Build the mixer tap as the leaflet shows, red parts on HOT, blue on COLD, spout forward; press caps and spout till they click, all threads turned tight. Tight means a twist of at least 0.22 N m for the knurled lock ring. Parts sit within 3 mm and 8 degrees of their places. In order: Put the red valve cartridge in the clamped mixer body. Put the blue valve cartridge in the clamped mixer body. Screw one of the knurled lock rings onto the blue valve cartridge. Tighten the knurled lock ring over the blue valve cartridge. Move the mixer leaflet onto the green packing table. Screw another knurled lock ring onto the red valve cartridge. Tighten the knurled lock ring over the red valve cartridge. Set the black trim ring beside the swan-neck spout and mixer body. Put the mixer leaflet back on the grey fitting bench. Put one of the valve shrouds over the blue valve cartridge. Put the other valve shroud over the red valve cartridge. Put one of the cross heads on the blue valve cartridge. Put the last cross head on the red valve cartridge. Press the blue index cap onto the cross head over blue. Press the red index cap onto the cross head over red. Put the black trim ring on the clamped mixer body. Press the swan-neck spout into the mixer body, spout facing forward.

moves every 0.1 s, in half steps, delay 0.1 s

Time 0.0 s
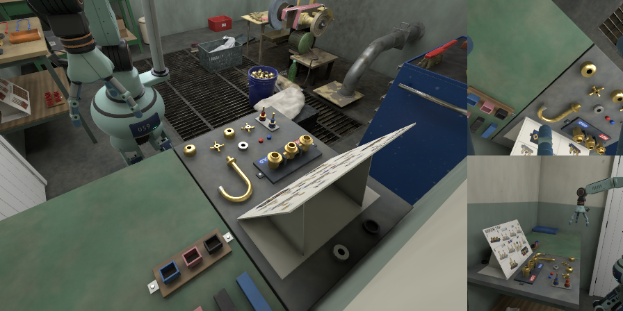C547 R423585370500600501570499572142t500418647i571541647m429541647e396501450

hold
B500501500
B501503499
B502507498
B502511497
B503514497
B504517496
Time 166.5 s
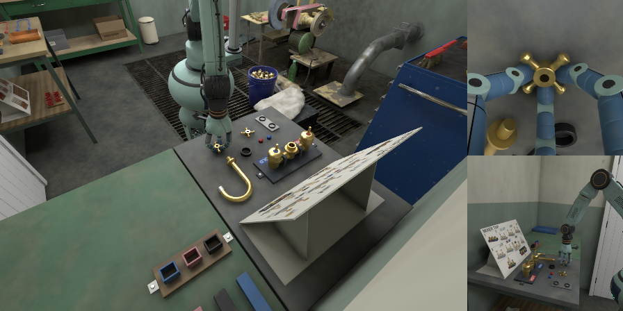C547 R489648400499600500580501560017t500478647i517510647m495504647e482509442

Rt500509497i488493494m509494493
Rt500506498i493495497m505497496
hold
hold
R505474498500498500500
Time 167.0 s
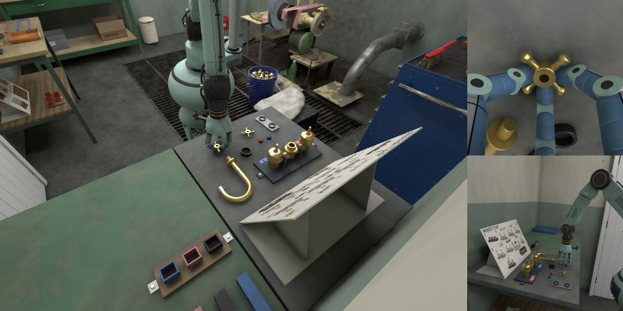C547 R489648401499600500580501560013t500480646i515510646m495503645e482509442

R513446494
R533420485500494500500
R555406476502490499500
R574408465502486499500t500507497i492494496m506497497
R587414459502486499500i491493495m507497496
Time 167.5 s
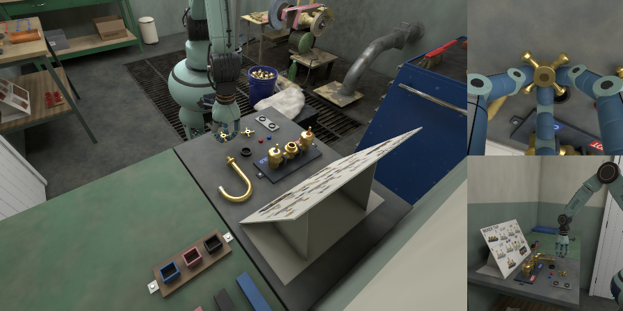C547 R498630396499600500576500565013t500480646i515510646m495503645e483502450

R594424456499486498500t500508496
R600432454499486498500
R606444453502486499500
R603458452502486499500m507496496
R592484457499488498500
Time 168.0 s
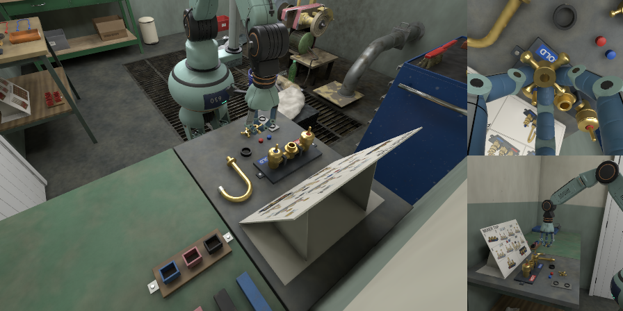C547 R525611384499600501567500574012t500481646i515510646m496503645e492503452

R575510467499490498500
R546532480i490492494
R521540488
R505528496
hold
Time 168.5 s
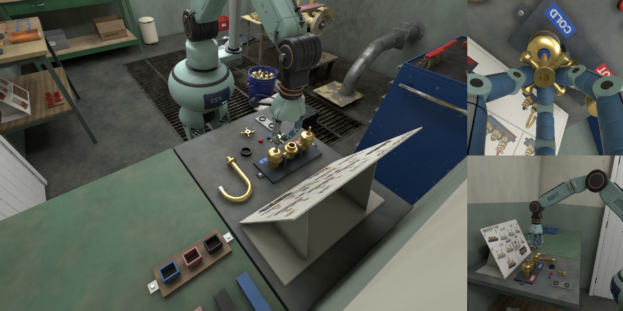C547 R539616378500600501562500578012t500480646i514509646m496503645e501513445

hold
Rt500505498i494494496m503499498
R502500499i494494497
R502502499500498504500
R504506500500496509500
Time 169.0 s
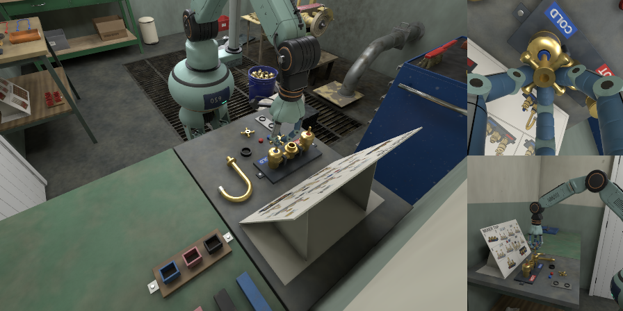C547 R539617378500600500562500578013t500480646i515510646m495503645e501514445

R504506500500494511500
R504506500502494510500
R504510500
R502512499501498502500
R500512500
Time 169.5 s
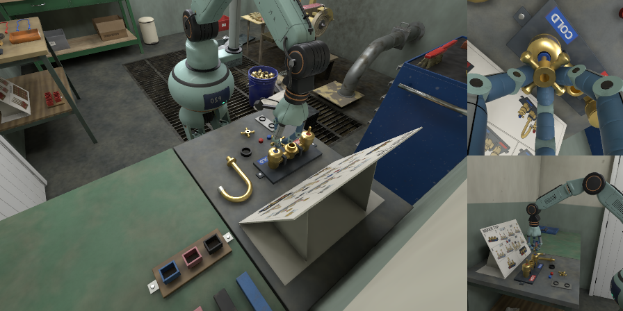C547 R540619378493600501559503581013t500480646i515510646m495503645e504517444

R500510500
R500510500
R498512501
R498512501
R500510500
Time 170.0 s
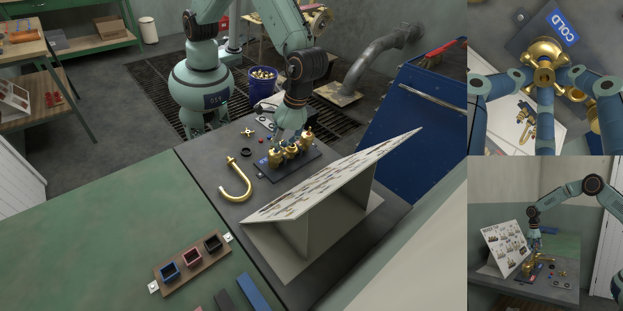C547 R540622378492600501559503581013t500480646i515510646m495503645e504518443

R500510500
R500512500
R500512500
R500510500
R500510500
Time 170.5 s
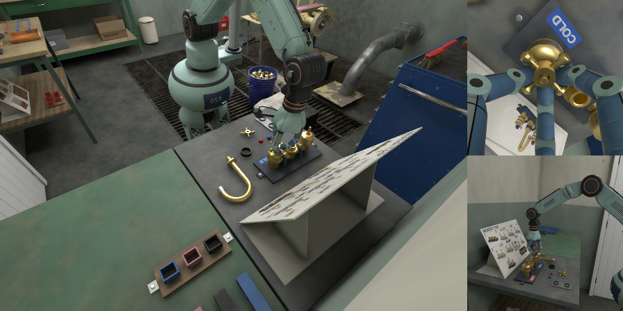C547 R540625378492600501559503581013t500480646i515510646m495503645e505519442

R500512500
R500508500
R500498500t499506497i492493495
Rm504499498
hold
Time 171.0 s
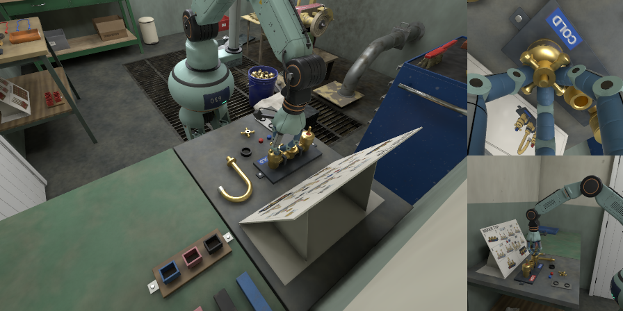C547 R540626378492600501559504581013t500480646i515509646m495503645e505520442

R500500500
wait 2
Rt500504498i495495497m503499499
Rt500501500i499499500m501500500
Rt500498500i501501500m499501500
Rt500496500i503502500m497502500
Rt500494500i505503500m492505500
Rt500493501i507503500m485509501
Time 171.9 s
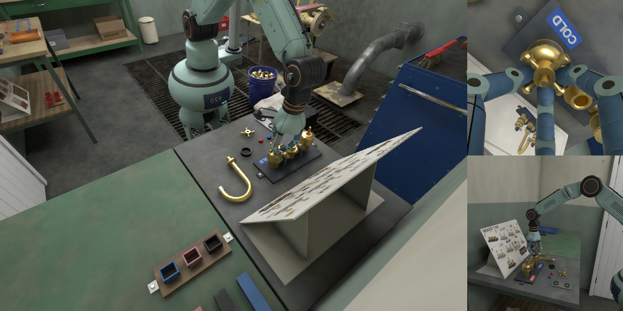C547 R540626378492600501559504581016t500478646i516511646m494504645e505520442

Rt500498501i504501500
Rt500502500m490505501
R500494500t500503500
R501472502
R497452508500502500500
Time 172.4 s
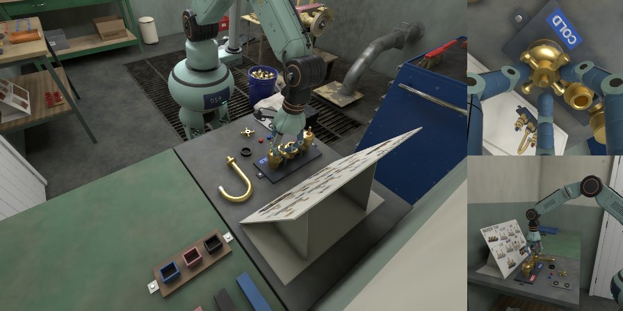C547 R540626378492600501559504581033t500475646i521513646m479512646e505520442

R489444525500508500500
R477450547499516498500
R465470574498522496500
R454494595498528496500
R451516603498532496500
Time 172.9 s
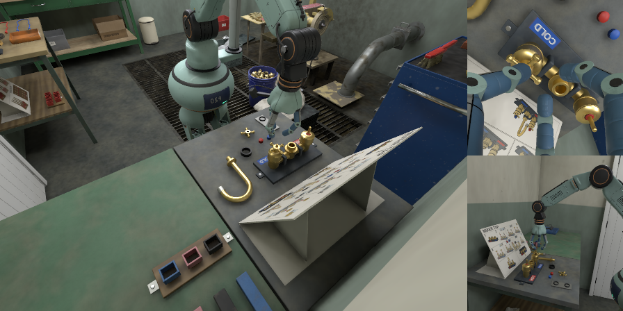C547 R535614388494600501567503574034t500475646i521513646m479512646e499507452

R451534603498532496500
R453552597500532496500
R457564587500530496500
R465578570500526496500
R476582550501522497500
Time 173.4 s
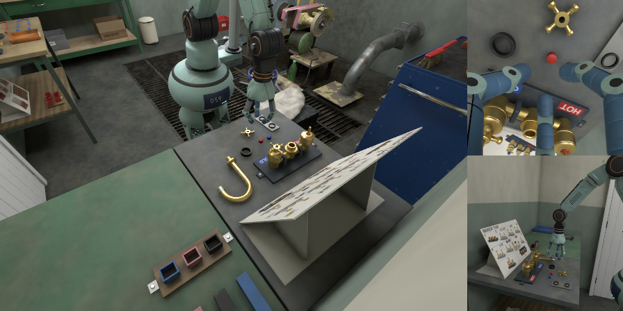C547 R522625415498600500586502551034t500475646i521513646m479512646e493496463

R488568527
R496548511500504500500
R499522503
hold
hold
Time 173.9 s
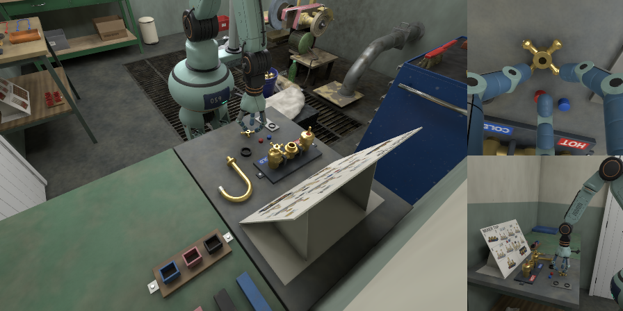C547 R519640422500600500591501542034t500475646i521513646m479512646e496501458

R497518499
R497534497
R497540497
R497534497t500504500i497498500m504498500
R497520499
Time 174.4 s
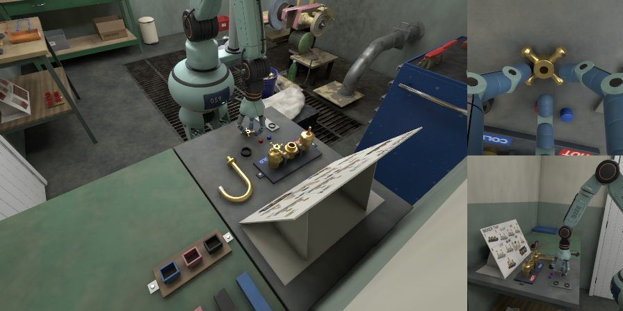C547 R518645421499600500591501542034t500475646i521513646m479512646e498504454

Rt500505500i497498500
Rt500505500i496498500m504498500
R500500500i496498500m504498500
Rt500499500i501500500m504498500
Rt500499500i501500500m504498500
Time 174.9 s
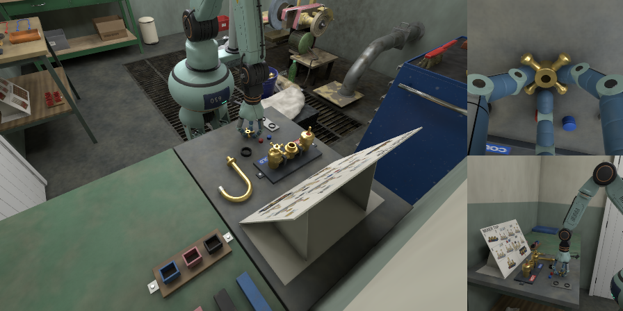C547 R518648421500600500591501542023t500481647i518511647m484509646e499506452

Rm504498500
Rm504497500
Rm504497500
Rm504497500
Rm504498500
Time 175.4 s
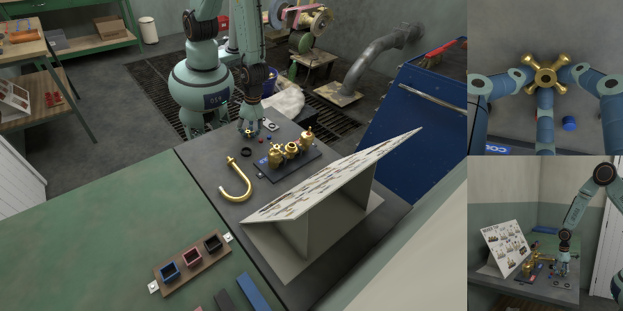C547 R518648421500600500591501542020t500480647i518511647m489506647e499506452

Rm505498500
Rm505498500
Rt500503499i498498499m502499498
Rt500506498i493496497m505497496
Rt500509496i489493495m508495493
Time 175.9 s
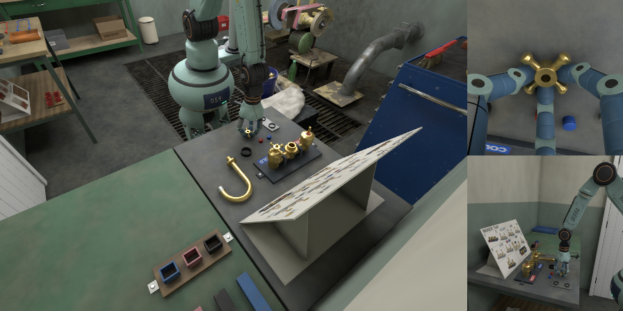C547 R518648421500600500591500542016t500480647i519511647m495503647e499506452

Rt500506498i493495497m505497497
Rt500505498
hold
hold
R504474498502498499500
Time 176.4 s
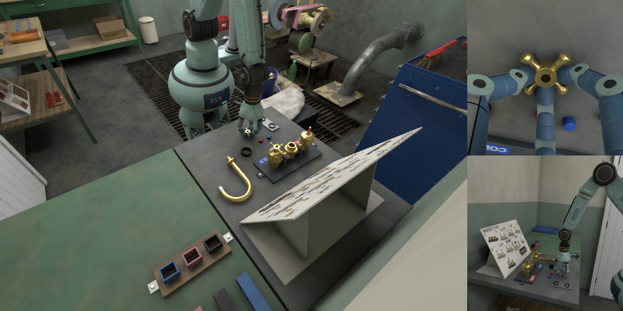C547 R518648421500600500591501542013t500482646i517510646m495503645e499506452

R513446494502496499500
R535422485500488500500t500506497i493495496m505497497
R557408477500480500500
R578406468500476500500t500507497i492494496m506497496
R590414462500474500500t500508497i491493496m507496496
